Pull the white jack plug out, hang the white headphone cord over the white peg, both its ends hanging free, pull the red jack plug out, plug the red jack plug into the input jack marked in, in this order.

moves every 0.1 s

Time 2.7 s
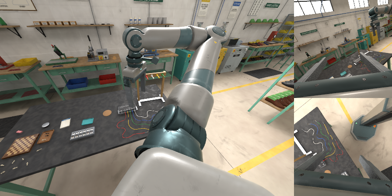C539 R489582351500600500462500408128e571520372 L370563257516507598597516483128e397629165

R501499498500500500497 L501499498
R497498500500498501500
R492497503500494502489
R480495510500487506500
R467493517500480509484
R455491522500473512500
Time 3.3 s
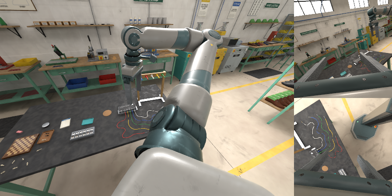C539 R483580354494600499474498403112e569524375 L370563257516507598597516483128e397629165

R449490525501468514489
R448491526502466515500
R450493527504466516494
R454496527505466517500
R457499527507467518485
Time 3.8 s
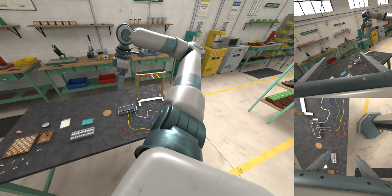C539 R462578366475597494523500403095e559537383 L371563257516507598597516483128e397629165

R462504527509467518500
R467508527511469518500e478573511 L501499499e500500500
R473514527513470518487e476589507 Le500500501
R479521528515471519500e482595498
R488529528518473519486e488598487
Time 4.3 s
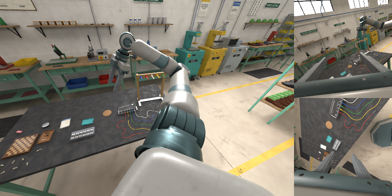C539 R448582378454588491561525425067e550568387 L371563257516507598597516483128e397629164

R497536528521475520500e495602475
R507544528524478520484
R516552528526482519500
R524558528527486517486 L501499498
R530561526528489515500
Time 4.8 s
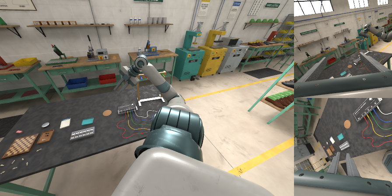C539 R450601391432573500567563461023e552612370 L371563257516507598597516483128e397629164

R533562524528492512492
R535562523528495509500
R535562522527497507500
R535563523527499504500e521541425
R533564524528500501500e516534430
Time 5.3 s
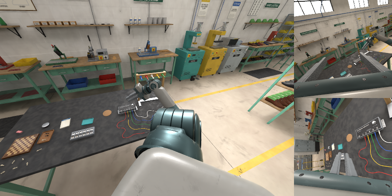C539 R464628402422559520559580496015e564637337 L370563257516507598597516483128e397629165

R531565526529501497500e511528437
R528566528530502492500e505522447
R523566530531503487500e498518456
R516563532530504482500e498511472
R508557533529505477500e501503491
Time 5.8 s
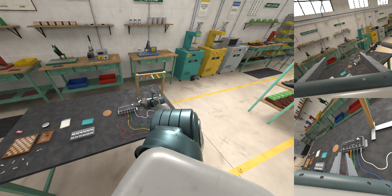C539 R476657414430554546569567527015e567646316 L370563257516507598597516483128e397629165

R500549534527506473500e492503504
R493541533524507471500e473510509
R487534532521507470500e460513514
R483527530519507470500e451515515
R483518526515506474500
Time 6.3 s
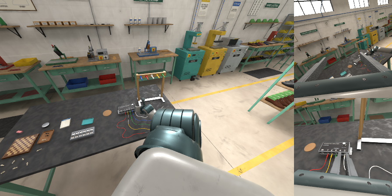C539 R474676428459558570591521536015e558649319 L370563257516507598597516483128e397629165

R487511519511505480500
R491505511507504488500
R496501505
hold
hold
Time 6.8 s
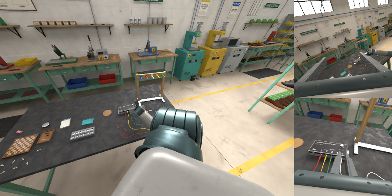C539 R470680434473557578595500532015e547652321 L371563257516507598597516483128e397629165

hold
hold
hold
hold
R501497498
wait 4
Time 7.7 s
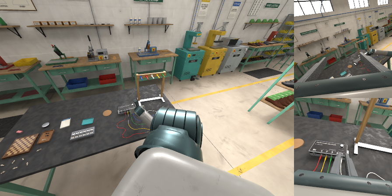C539 R470679434473557578595500532015e547652321 L371563257516507598597516483128e397629165

R500504500
R500510501500500499500
R499519502
R499526503e489505495
R499527503e488505494
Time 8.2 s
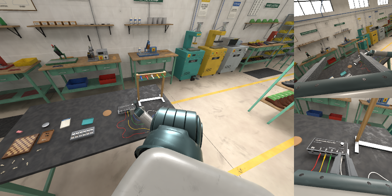C539 R470685434474557578595500532015e545653320 L371563257516507598597516483128e397629165

R499523504e488504496
R498518505e490502500
R498516505e491501502
R499513504e492501503
R499510504500501500500e493500503
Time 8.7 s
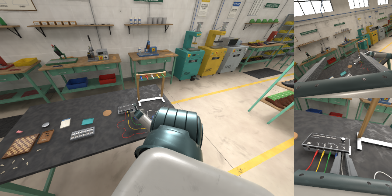C539 R469694437474557578595500532015e542654320 L371563257516507598597516483128e397629165

R500506503
R500502501
hold
R501499499500500500485
hold
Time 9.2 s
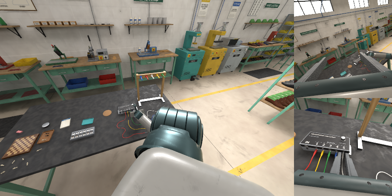C539 R469696437475558578595500531015e541654320 L371563257516507598597516483128e397629165

hold
hold
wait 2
R503499496
R504499491
R506499486
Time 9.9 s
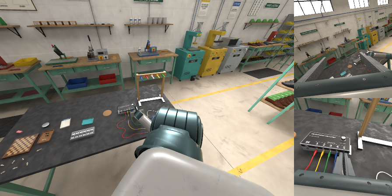C539 R469696437474557578595500532006e541654319 L371563257516507598597516483128e398629164

R507499481499500500500
R508501480494500498500
R507503483490500496500
R503504489488500496500
R502505492489500496510e498496514
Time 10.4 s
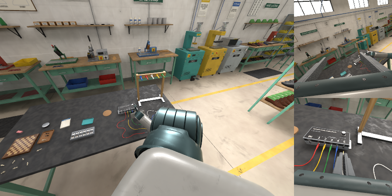C539 R471697431476564573595499532006e545653320 L371563257516507598597517483128e397629165

R501502496493500498500
R501500497
hold
hold
hold
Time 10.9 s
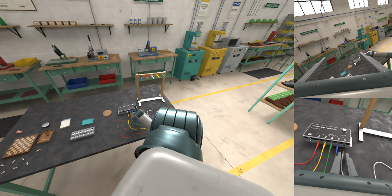C539 R471698429477569569595500532016e545653321 L371563257516507598597516483128e397629165

hold
R500493499
R501485500500501500500
R505473501500504500500
R510465503501508500503e492501502
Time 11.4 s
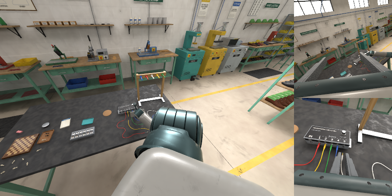C539 R472694429478569569595500530016e545652322 L371563257516507598597516483128e397629165

R519467507503517499500
R528476510504525499500
R535486512504532499500
R540491513505536499504e448511490
R541495513505538498500
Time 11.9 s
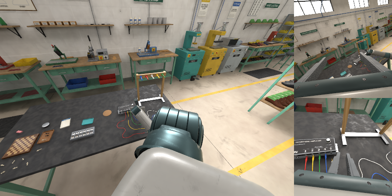C539 R483684434504566575600498496023e533656319 L371563257516507598597516483128e397629165

R542496511506538498500
R542496510506538498500
R542496509506538498500
R539496508505537498500
R536496507505534498500
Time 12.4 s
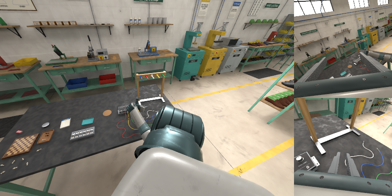C539 R500683439545560566583499444023e513655322 L371563257516507598597516483128e397629165

R528496505504527498500
R520497503503519499500
R511498501
hold
hold
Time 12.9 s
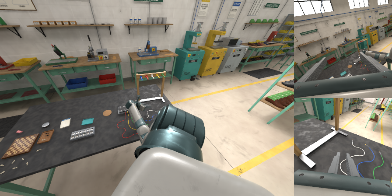C539 R508683440562557554565500424023e505652329 L371563257516507598597516483128e398629165

R501498499500501500500
hold
hold
R502504500
R504510501
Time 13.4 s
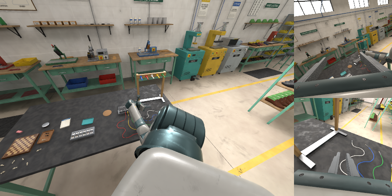C539 R508683440562557553565500424023e505651329 L371563257516507598597516483128e398629165

R506520503
R507527504
R506528504
R505523503
R503517501
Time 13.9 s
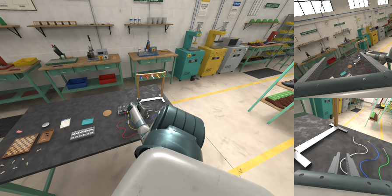C539 R511693442563557553565500424023e506651330 L371563257516507598597516483128e397629165

R502513500
R501511499
R500509499
R500506499
hold
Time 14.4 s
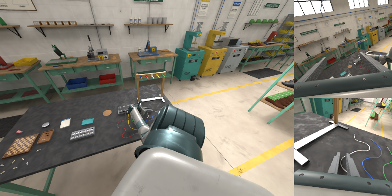C539 R511698442563557553565500424023e506651330 L371563257516507598597516483128e397629165

hold
R501500499500500500477
hold
hold
R501500500
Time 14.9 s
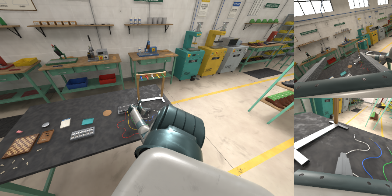C539 R511698442563557553565500424000e506651331 L371563257516507598597516483128e397629165

hold
hold
hold
hold
R501500499
hold
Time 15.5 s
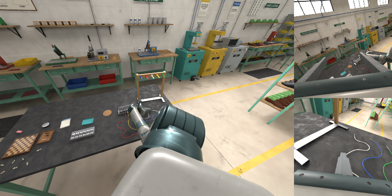C539 R511698442563557553565500424000e506651331 L371563257516507598597516483128e397629165

R501495499
R502488500e495499500
R503476500500501500500e495498501
R504463501500502500500e496497503
R505451501500503500500e497497507
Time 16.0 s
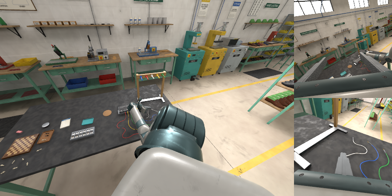C539 R512690442563557552564500423000e506651330 L371563257516507598597516483128e398629165

R507442501500503500500e496495510
R507437501500504500500
R507435501500504500500
R507435501500504500500
R507434502500504499500
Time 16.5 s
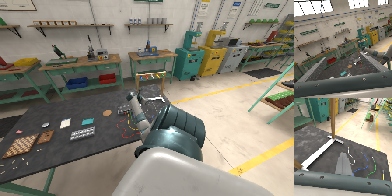C539 R514664443565558549560500420000e504648335 L371563257516507598597516483128e398629165

R508434501500504499500
R507434501500504499500
R507434501500504500500e478482522
R507434501500504500500e461479517
R507434501500504500500e453475516
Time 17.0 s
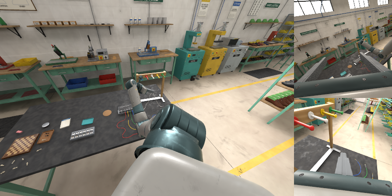C539 R517636444568558545556500417000e498641344 L371563257516507598597516483128e397629165

R507435502500504499500e454470518
R508438507501504499500e467467525
R510443514501504499500
R511452521501505500500
R512461527500505500500
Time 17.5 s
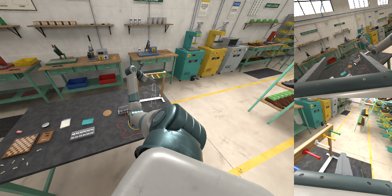C539 R520612450571557541550500414000e485628355 L371563257516507598597516483128e398629165

R510472526500504500500
R507481521
R504489512501501500500
hold
hold
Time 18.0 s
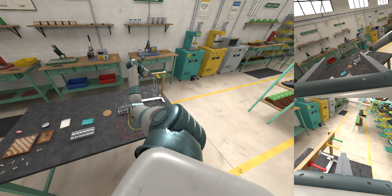C539 R522606457572557539548500412000e485618364 L371563257516507598597516483128e398629164

hold
hold
hold
hold
hold
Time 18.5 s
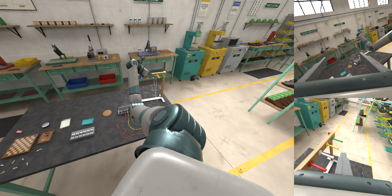C539 R523606457572557539548500412000e486618364 L371563257516507598597516483128e398629164

hold
hold
hold
hold
hold
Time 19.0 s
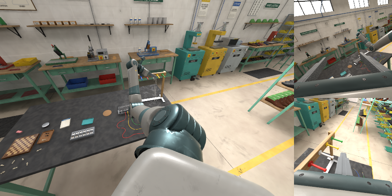C539 R522606457572557539548500412000e485618364 L371563257516507598597516483128e398629164

hold
hold
hold
hold
hold
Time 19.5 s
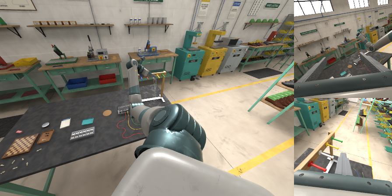C539 R522606457572557539548500412000e485618364 L371563257516507598597516483128e398629164

hold
hold
hold
hold
hold
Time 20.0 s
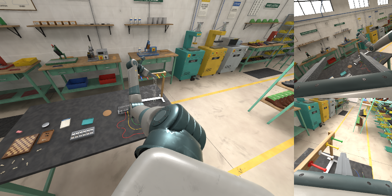C539 R522606457572557539548500412000e485618364 L371563257516507598597516483128e398629164

hold
hold
hold
hold
hold
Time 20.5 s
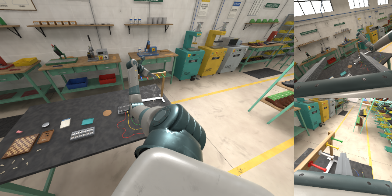C539 R522606457572557539548500412000e485618364 L371563257516507598597516483128e398629164

hold
hold
hold
R501498499
R500499504
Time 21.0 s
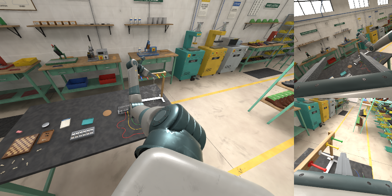C539 R523606457572557539548500412000e486618364 L371563257516507598597516483128e398629164

R499499510
R497500517
R496500521
R496500521500500500500
R495499520
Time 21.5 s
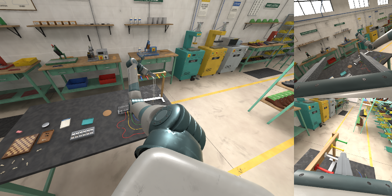C539 R521607465572557539547500412000e485613368 L371563257516507598597516483128e398629164

R496498520
R495498520
R496501518
R496503517
R498507511
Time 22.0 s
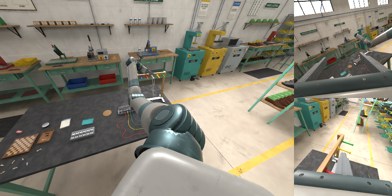C539 R519608474573557539547500412000e485606372 L371563257516507598597516483128e398629164

R499508506
R500506502
hold
hold
hold
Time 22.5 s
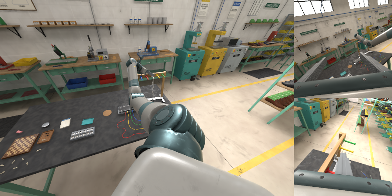C539 R519610475572557539548500412000e486605373 L371563257516507598597516483128e398629164

hold
hold
R501498498
hold
R501498497
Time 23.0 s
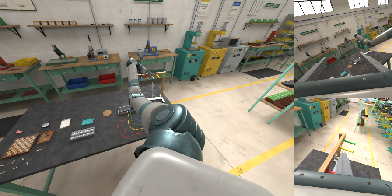C539 R519610475572557539548500412000e486605373 L371563257516507598597516483128e398629164

hold
hold
hold
hold
hold
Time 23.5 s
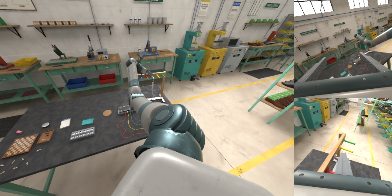C539 R519610475572557539548500412000e486605372 L371563257516507598597516483128e398629164

hold
hold
hold
hold
hold
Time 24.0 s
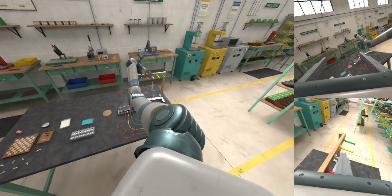C539 R519610475572557539548500412000e486605372 L371563257516507598597516483128e398629164

hold
hold
hold
hold
hold
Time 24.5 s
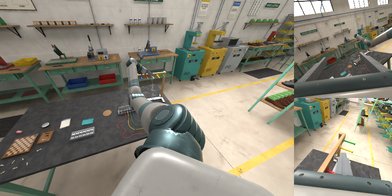C539 R519610475572557539548500412000e486605372 L371563257516507598597516483128e398629164

hold
hold
hold
R501498499500500500518
hold
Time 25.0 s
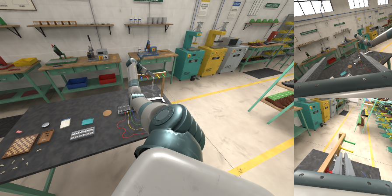C539 R519610475572557539548500412018e486605372 L371563257516507598597516483128e398629164

hold
hold
hold
hold
hold
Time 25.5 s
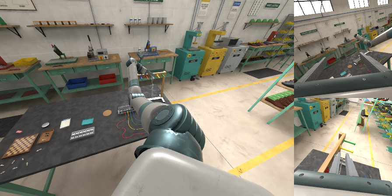C539 R519610475572557539548500412018e486605373 L371563257516507598597516483128e398629164

hold
hold
R500492497
R500484495
R501471488
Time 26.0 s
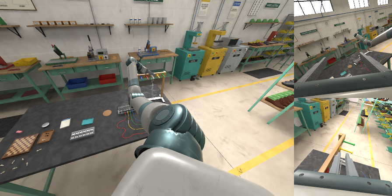C539 R518607474572557539548500412018e485605373 L371563257516507598597516483128e398629164

R504465477
R506472460500499500500
R505487446500497500500e494535475
R494508443500493500500
R481524447500488499500
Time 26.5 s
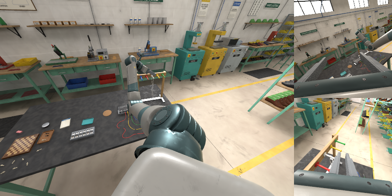C539 R518601457569557544553501415018e483614366 L371563257516507598597516483128e398629164

R469535453499484499500
R464540457499482499497
R462541459499482500500
R461542460499481500500
R460542461500481500500
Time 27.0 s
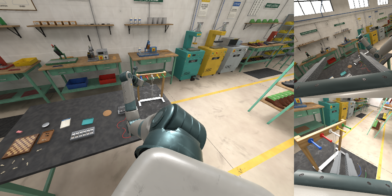C539 R503618440556557560574500432015e483636343 L371563257516507598597516483128e398629165

R459543463500480500500
R458545466500479500500
R457547469499478500500
R456549474499477500500
R455551478499477500500e522524452
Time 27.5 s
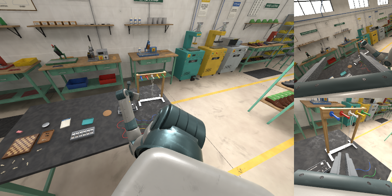C539 R484638427534557575591499459015e489652320 L371563257516507598597516483128e398629165

R455552483500476501500e526521457
R454553486500475501500e529518463
R454554491500474501500e533514473
R454555495500474500500e535511482
R454556500500473500500e536507492
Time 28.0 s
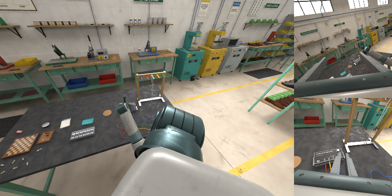C539 R464661423505557582600499494015e502659305 L371563257516507598597516483128e398629165

R454555503500473501500
R457552505500474501500e542501516
R462548506499477501500e543497527
R471538505499482500500
R480526503499487500500
